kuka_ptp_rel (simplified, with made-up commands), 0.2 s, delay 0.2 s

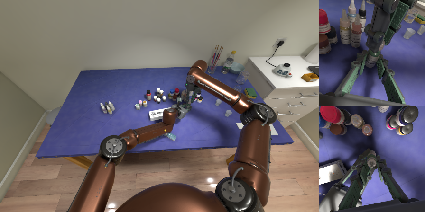R joints 61 76 -36 96 87 -101 -135, 641 -473 97, 0 0 -100, -24 -97 0, 23. L joints 97 -5 -99 57 28 -14 -106, 639 -467 32, 35 -79 -50, -91 -41 0, 28. Torso joints 239. Camera 191 -32 780, 57 -26 -78, -41 -91 0

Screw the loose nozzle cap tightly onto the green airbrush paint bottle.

R: PTP_REL {A1 -0.06, A2 0.07, A3 0.04, A4 0.16, A5 -0.02, A6 0.25, A7 -8.39}
R: GRIP(17.3)
L: PTP_REL {A1 0.01, A2 0.02, A3 0.02, A4 0.06, A5 -0.04, A6 -0.05, A7 0.02}
L: GRIP(21.6)
